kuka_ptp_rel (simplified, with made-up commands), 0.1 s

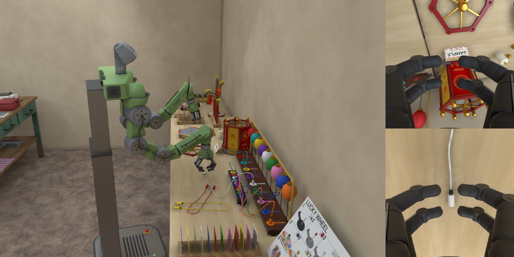R joints -11 -8 50 69 122 145 -41, 490 -117 37, 0 0 -100, -99 11 0, 21, tips 18 -19 131, 18 18 130, -18 19 131, -18 -19 131. L joints 6 -1 71 66 106 163 -10, 562 247 233, 29 3 -96, 33 94 13, 21, tips 19 18 131, 18 -18 131, -18 -19 131, -18 19 131. Torso joints 650. Base. Camera -169 -1919 1019, 29 89 -34, 95 -31 0

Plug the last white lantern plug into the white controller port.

R: PTP_REL {A1 0.05, A2 0.22, A3 -1.05, A4 0.37, A5 0.74, A6 -0.93, A7 0.68}
R: GRIP(21.6)
L: PTP_REL {A1 -0.02, A2 0.08, A3 -0.05, A4 -0.05, A5 0.00, A6 -0.01, A7 0.02}
